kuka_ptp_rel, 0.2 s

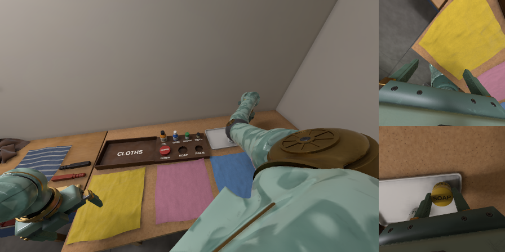R joints 50 30 75 52 107 112 92, 329 -697 38, 0 0 -100, -41 -91 0, 49. L joints 83 36 -93 111 108 -102 107, 416 131 135, 0 0 -100, -1 -100 0, 110. Torso joints 360. Base. Head -43 43. Camera 119 -57 602, 54 -50 -68, -68 -73 0

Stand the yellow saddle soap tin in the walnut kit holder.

R: PTP_REL {A1 4.24, A2 -0.75, A3 5.85, A4 0.16, A5 -6.17, A6 -3.39, A7 -1.38}
R: GRIP(44.2)
L: PTP_REL {A1 0.18, A2 0.00, A3 0.02, A4 0.06, A5 0.19, A6 -0.10, A7 0.09}
SET_torso({t1 -1.1})
